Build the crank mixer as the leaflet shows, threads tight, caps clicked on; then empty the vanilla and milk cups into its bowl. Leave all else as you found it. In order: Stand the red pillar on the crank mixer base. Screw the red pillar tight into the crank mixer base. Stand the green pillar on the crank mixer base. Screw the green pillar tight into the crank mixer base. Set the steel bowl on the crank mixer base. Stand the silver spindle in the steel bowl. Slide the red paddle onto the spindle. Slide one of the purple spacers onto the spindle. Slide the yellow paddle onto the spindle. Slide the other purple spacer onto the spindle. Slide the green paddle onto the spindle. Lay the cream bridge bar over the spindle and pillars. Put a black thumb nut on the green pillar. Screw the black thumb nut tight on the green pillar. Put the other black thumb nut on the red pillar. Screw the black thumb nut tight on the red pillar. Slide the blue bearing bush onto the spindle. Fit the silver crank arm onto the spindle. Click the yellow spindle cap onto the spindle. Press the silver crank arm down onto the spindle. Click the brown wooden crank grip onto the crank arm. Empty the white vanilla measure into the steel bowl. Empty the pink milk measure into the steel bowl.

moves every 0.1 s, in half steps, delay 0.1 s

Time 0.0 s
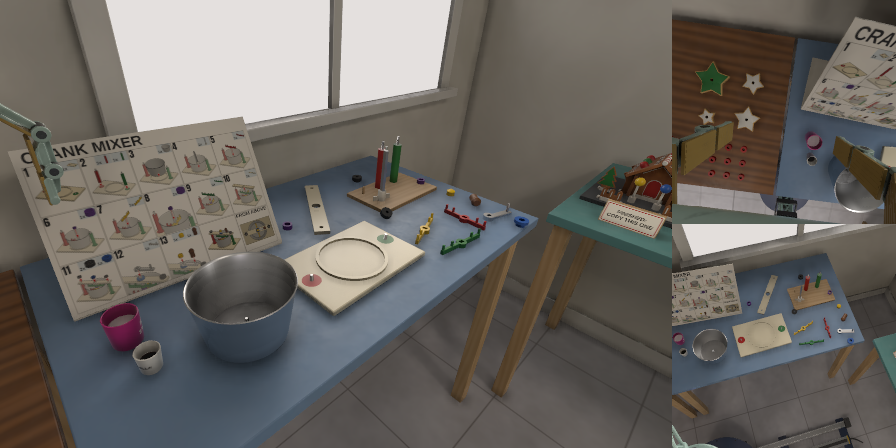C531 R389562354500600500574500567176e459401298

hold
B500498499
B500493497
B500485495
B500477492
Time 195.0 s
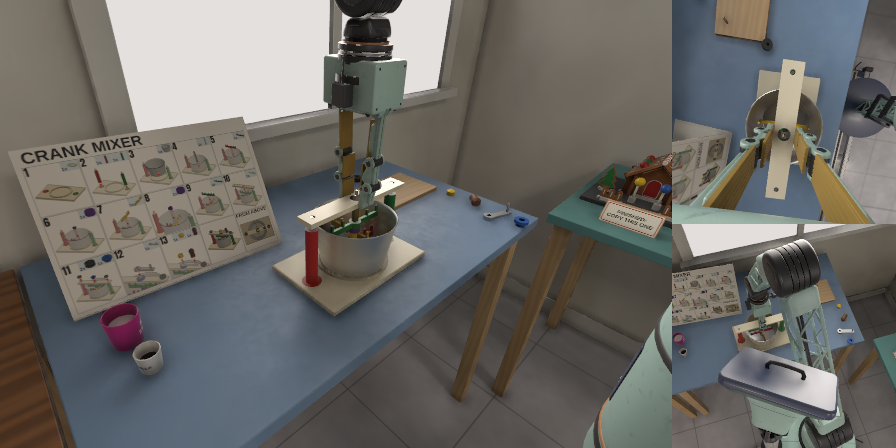C531 R516579418500600500569500428040e564393381

R500510500
R500508500
R500508500
R502508499
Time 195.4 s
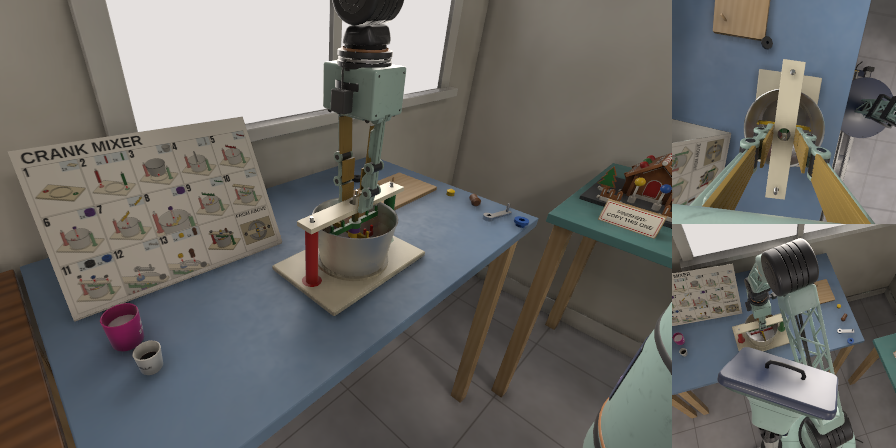C531 R516581418500600500569500428040e563395382

R502508499
hold
hold
R500498500
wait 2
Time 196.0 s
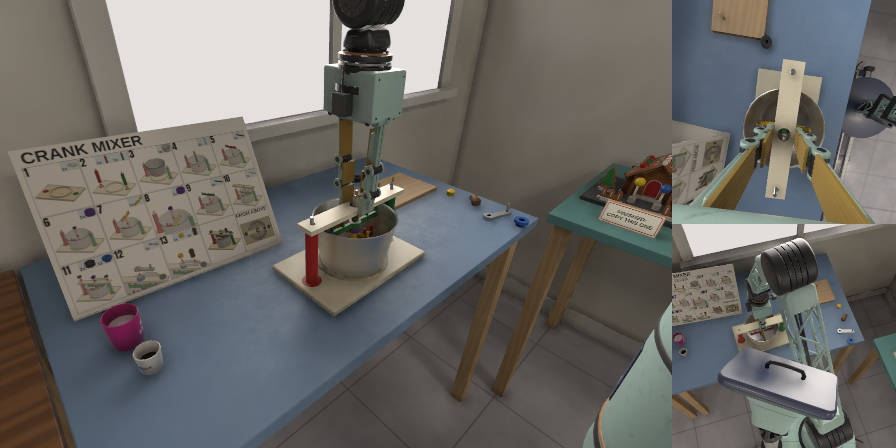C531 R516582418500600500569500428040e562395382

hold
R500500500500500500510
hold
hold
hold
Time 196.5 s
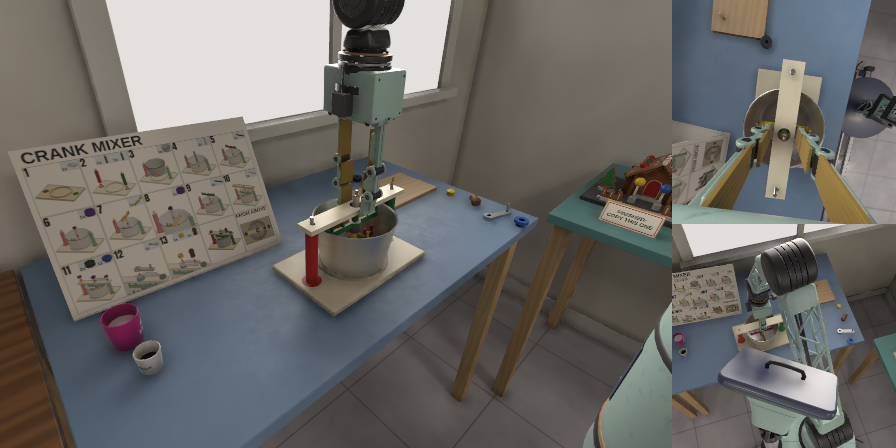C531 R516582418500600500569500428050e562395382

hold
hold
R500478500
R500454500
R502434499
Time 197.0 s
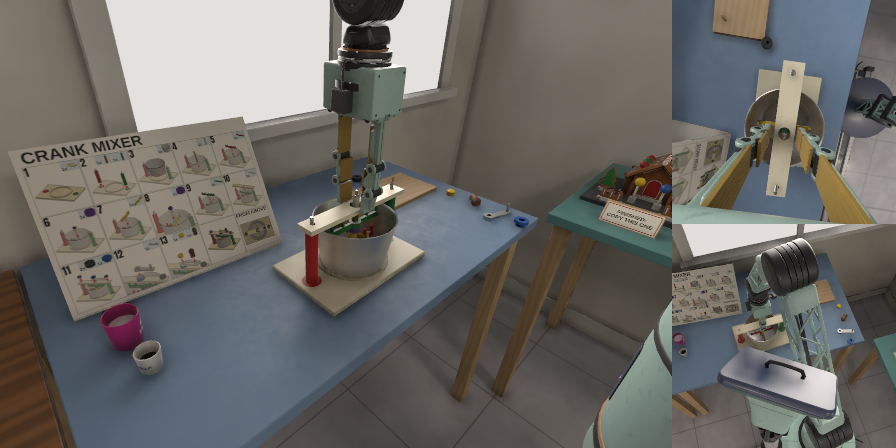C531 R516577418500600500569500428050e565392380

R500434504
R508448516500496500500
R517466530501488502500
R526486552506472506500
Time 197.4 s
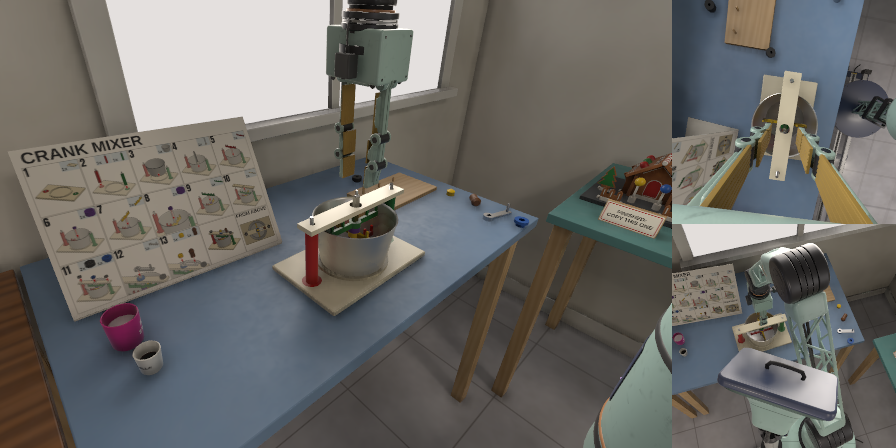C531 R517566421499600501572502431050e574387376

R535500570510458508500
R542512580514450510500
R541520583518446510500
R541526578523446507500
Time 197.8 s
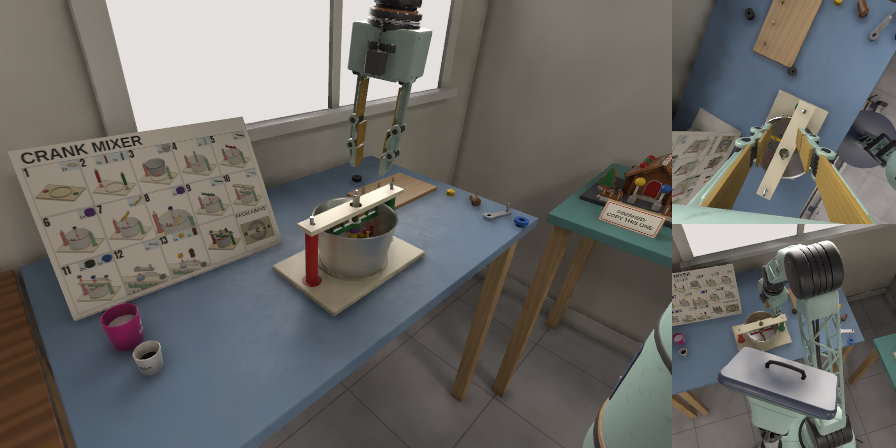C531 R526568437490599507591512461050e581387383

R541532578525448503500
R540538577526448500500
R538540571527450497500
R528536555524460497500
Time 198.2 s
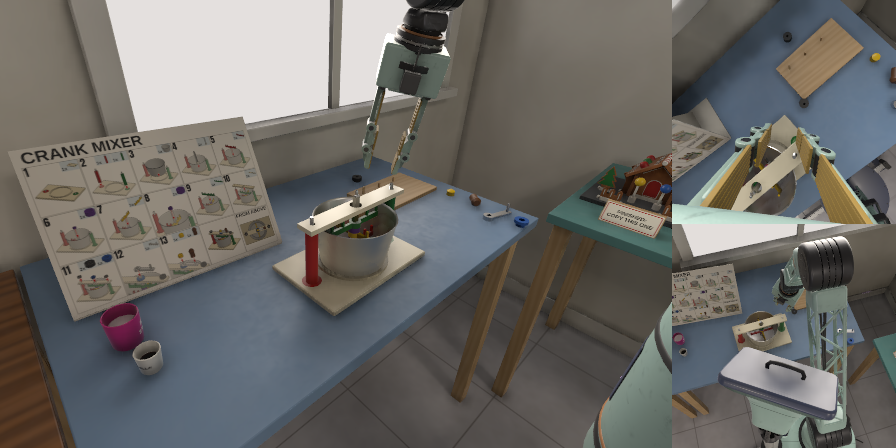C531 R533574451484597517598517496050e583389390

R521532536518472498500
R517526530515478497500
R518524531513478499500
R521530532514476496500
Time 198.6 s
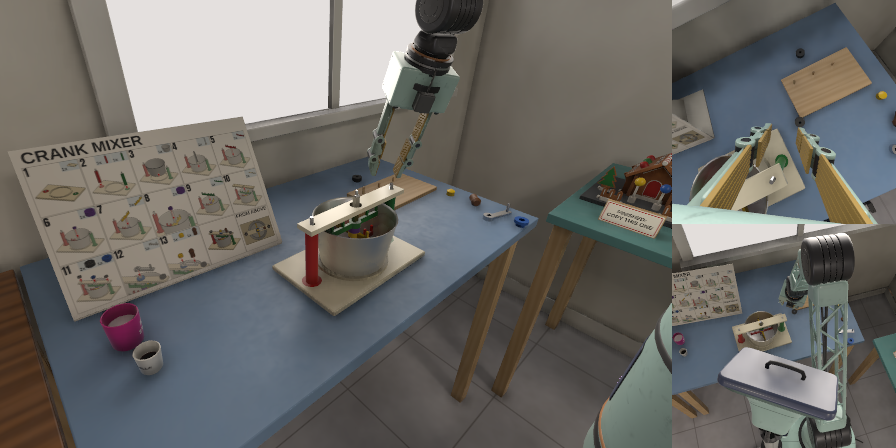C531 R537582460481595526597514521050e582394399

R522538534517472494500
R521548536522468493500
R520560535522468490500
R516568525519472493500
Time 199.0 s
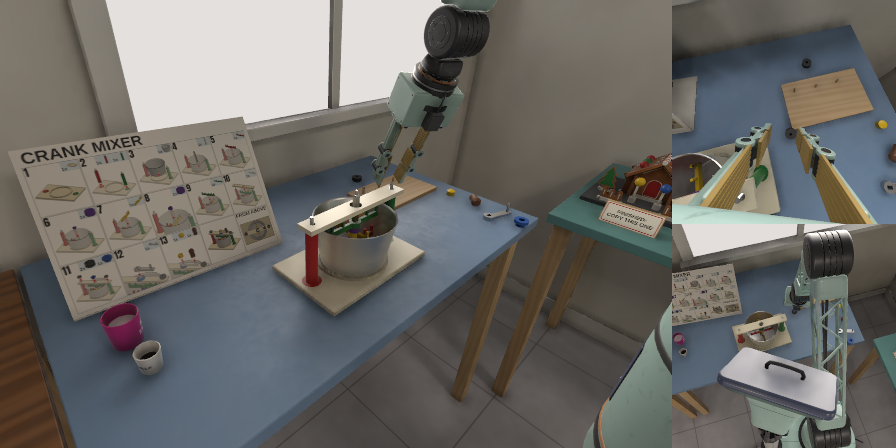C531 R541591467479592533590505543050e579401409

R507560515515482493500
R503546505508492497500
R502530499
R502518499
